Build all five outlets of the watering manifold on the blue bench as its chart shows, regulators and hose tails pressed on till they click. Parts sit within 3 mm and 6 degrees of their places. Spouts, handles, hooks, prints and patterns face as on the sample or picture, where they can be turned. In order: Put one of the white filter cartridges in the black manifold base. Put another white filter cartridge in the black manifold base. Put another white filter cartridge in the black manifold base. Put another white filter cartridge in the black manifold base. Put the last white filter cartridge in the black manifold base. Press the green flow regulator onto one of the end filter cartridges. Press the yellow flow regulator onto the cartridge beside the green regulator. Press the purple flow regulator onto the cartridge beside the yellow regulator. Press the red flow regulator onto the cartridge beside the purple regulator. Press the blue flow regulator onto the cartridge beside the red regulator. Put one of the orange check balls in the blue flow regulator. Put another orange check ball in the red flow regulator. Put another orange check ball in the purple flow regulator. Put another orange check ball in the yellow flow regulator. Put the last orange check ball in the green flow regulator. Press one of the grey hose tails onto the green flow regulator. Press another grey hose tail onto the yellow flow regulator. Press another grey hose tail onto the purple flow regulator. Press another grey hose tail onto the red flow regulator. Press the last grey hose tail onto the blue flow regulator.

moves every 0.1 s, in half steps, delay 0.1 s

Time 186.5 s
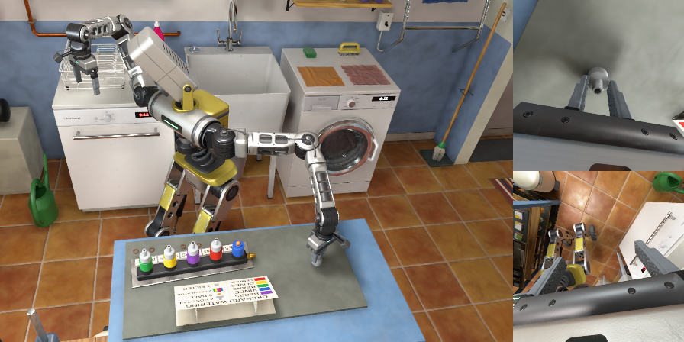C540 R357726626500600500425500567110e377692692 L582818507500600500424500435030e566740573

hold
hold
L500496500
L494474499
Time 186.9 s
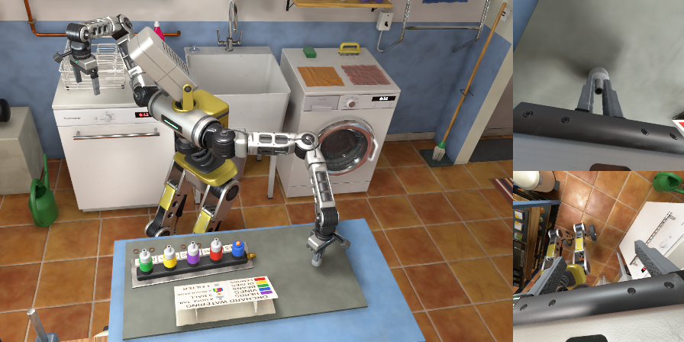C540 R357726626500600500425500567110e377692692 L582818507500600500424500435014e566739573

L482450501e498482516
L449444499e498480516
L421450498
L404458494
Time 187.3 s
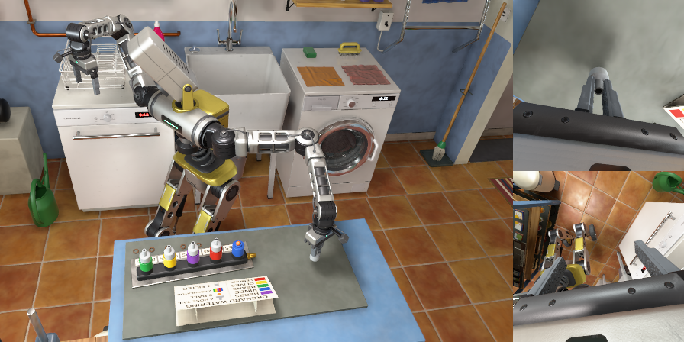C540 R357726626500600500425500567110e377692692 L574808506500600500424500435014e565735576

L398462495
L396462495
L398462495e498490484
L398464495e498496476
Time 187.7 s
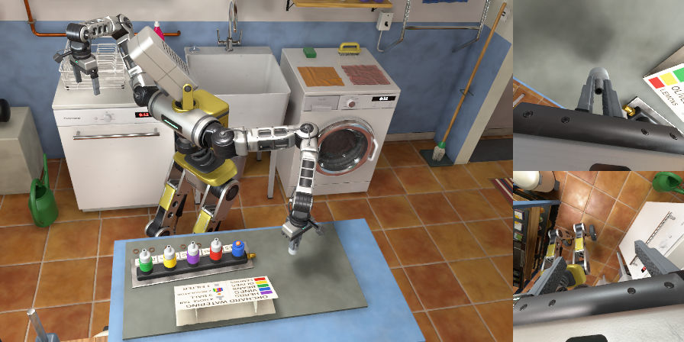C540 R357726626500600500425500567110e377692692 L552800505501600500424500435014e565730575

L398464495e500498470
L398462495
L398464495
L398466495
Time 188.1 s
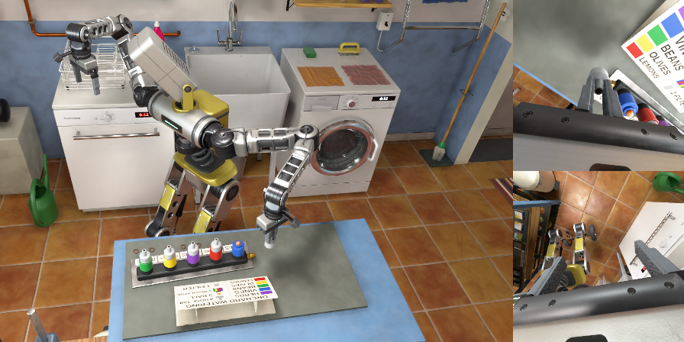C540 R357726626500600500425500567110e377692692 L530791505501600500424500435014e564729566

L402472496
L419490496
L437508497
L465510499
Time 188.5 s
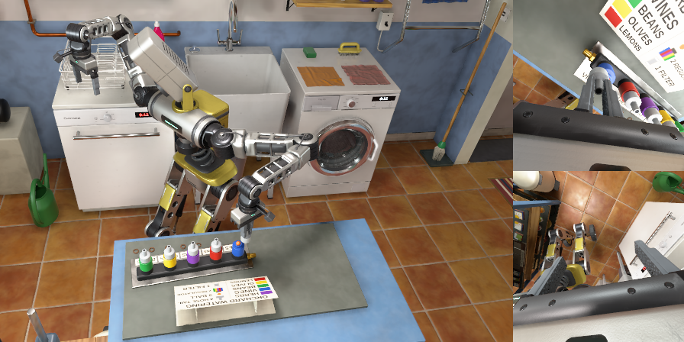C540 R357726626500600500425500567110e377692692 L510787504501600500424501435014e562730553

L490504499
hold
hold
hold
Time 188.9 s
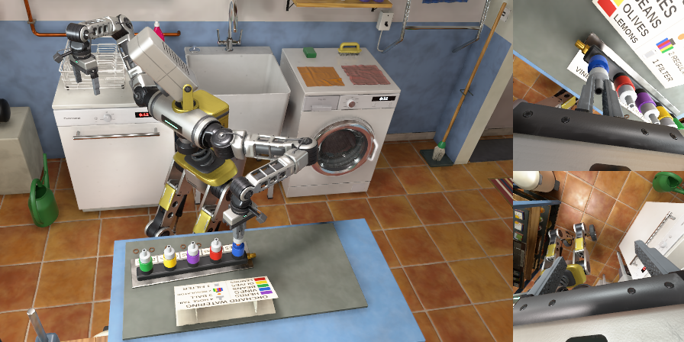C540 R357726626500600500425500567110e377692692 L508788504500600500424500435014e561730552

hold
L500508500
L500516500
L502518500
L502518500e502508500
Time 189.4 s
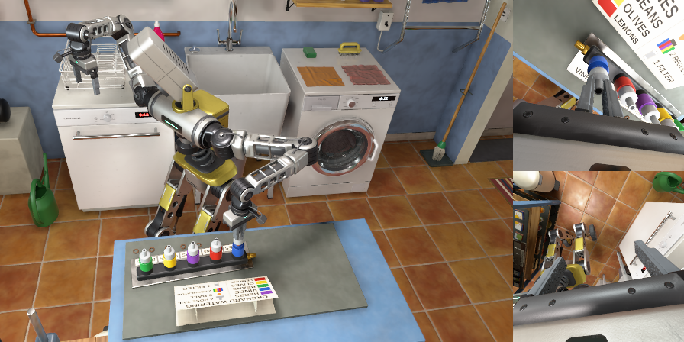C540 R357726626500600500425500567110e377692692 L508791504500600500424500435014e561730552

L500520500
L500520500
L500522500
L500524500
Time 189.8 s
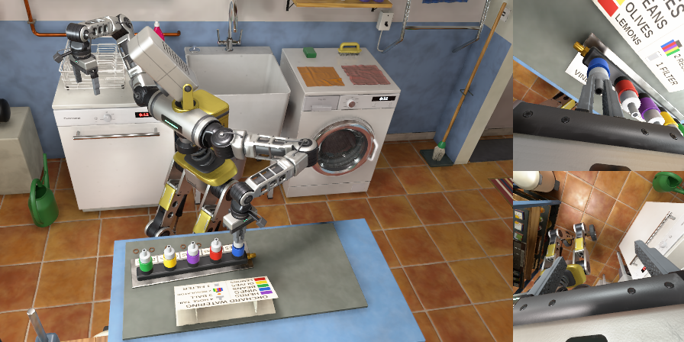C540 R357726626500600500425500567110e377692692 L508794504500600500424500435014e561731551

L500530500
L500538500
L498542500
L498538500
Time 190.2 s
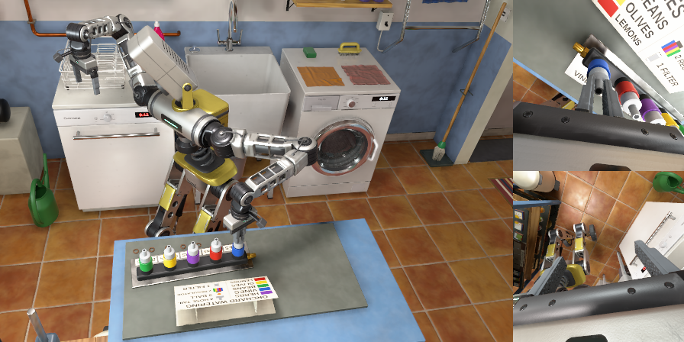C540 R357726627500600500425500567110e377692692 L508795504500600499424500435014e561731551

L498522500
L498506500
L498502500
L498500500
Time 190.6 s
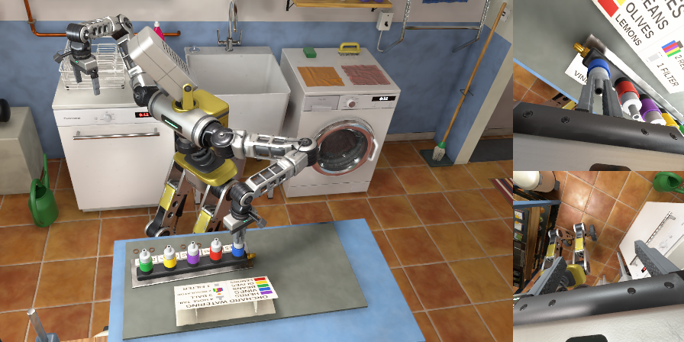C540 R357726626500600500425500567110e377692692 L508795504500600500424500435014e561731552

hold
hold
L498500500500500500531
hold
hold
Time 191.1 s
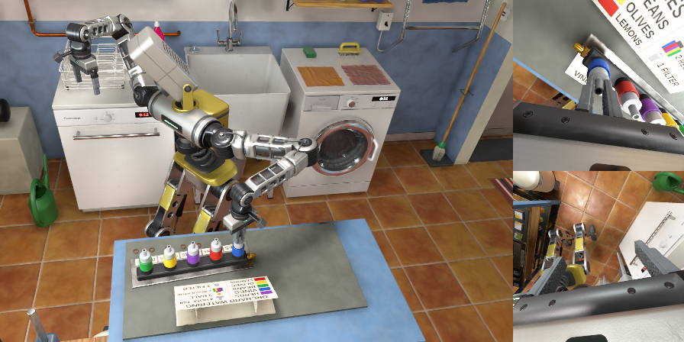C540 R357726626500600500425500567110e377692692 L508795504500600500424500435040e561731551

hold
L502488500
L500466500
L505446509
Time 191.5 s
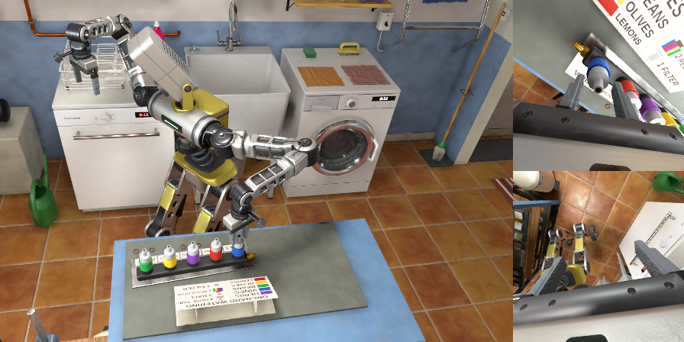C540 R357726626500600500425500567110e377692692 L508793504500600500424500435045e561730552

L518434524e509504533
L528434540e512502553
L534440552
L534454552
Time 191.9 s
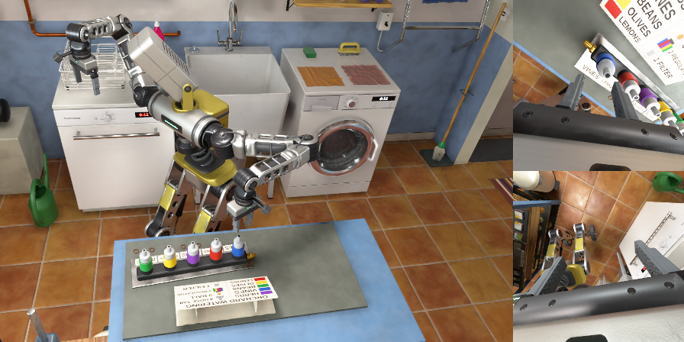C540 R357726626500600500425500567110e377692692 L512779510500600499424500435045e564730563

L529474546
L521488531
hold
hold
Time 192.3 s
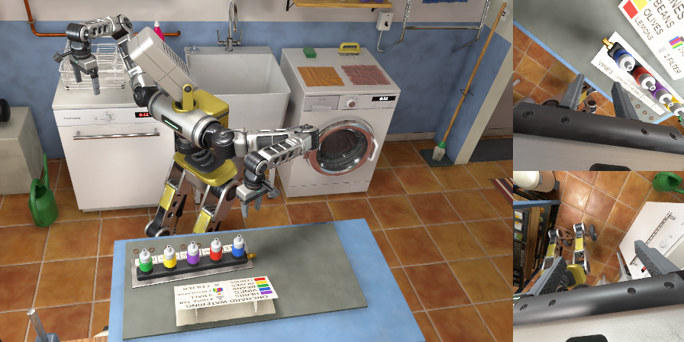C540 R357726626500600500425500567110e377692692 L518773519500600500424500435045e565730572

hold
hold
hold
hold
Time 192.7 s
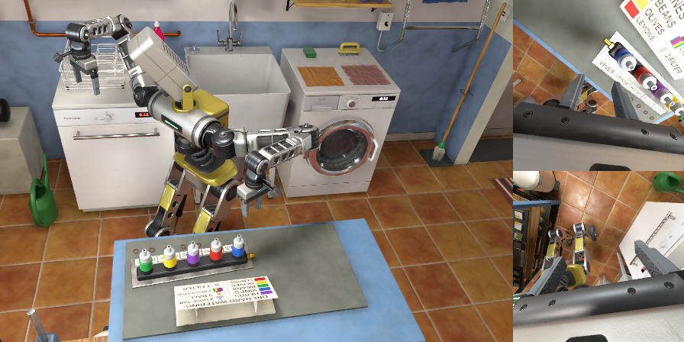C540 R357726626500600500425500567110e377692692 L518773518500600500424500435045e565730572

hold
hold
hold
hold
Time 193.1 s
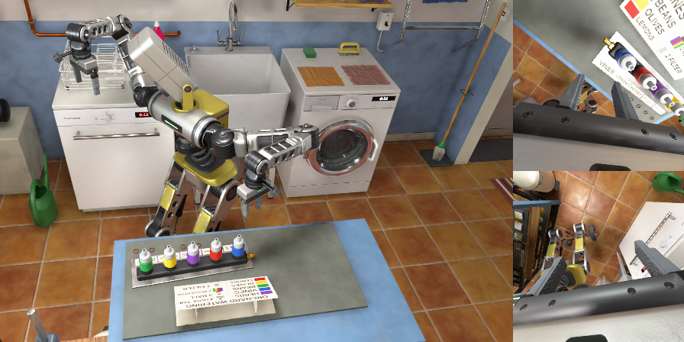C540 R357726626500600500425500567110e377692692 L518773518500600500424500435045e565730572

hold
hold
hold
hold
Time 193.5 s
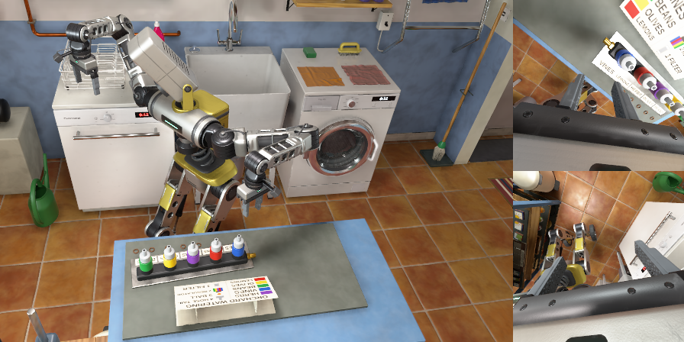C540 R357726626500600500425500567110e377692692 L518773518500600500424500435045e565730572

done
